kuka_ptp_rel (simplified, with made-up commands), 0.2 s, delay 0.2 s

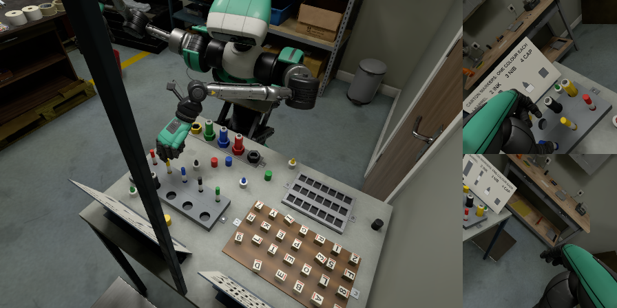R joints 159 78 -92 98 96 -104 21, 444 -399 1167, 0 0 -100, 100 0 0, 96, tips 15 -12 123, 21 106 124, 4 106 125, -13 107 122, -28 104 102. L joints 128 23 -96 79 88 -68 39, 644 9 1000, -1 1 -100, -94 34 1, 27, tips 15 -18 124, 15 -76 126, 6 -44 74, -10 -40 66, -21 -39 60. Torso joints 138. Base. Camera 1084 399 1639, -61 -26 -75, -43 90 3

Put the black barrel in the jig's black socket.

R: PTP_REL {A1 0.09, A2 0.02, A3 0.06, A4 0.12, A5 0.03, A6 -0.10, A7 0.09}
L: PTP_REL {A1 -3.58, A2 -5.02, A3 2.70, A4 -10.33, A5 2.89, A6 1.12, A7 -12.66}
L: GRIP(27.5)
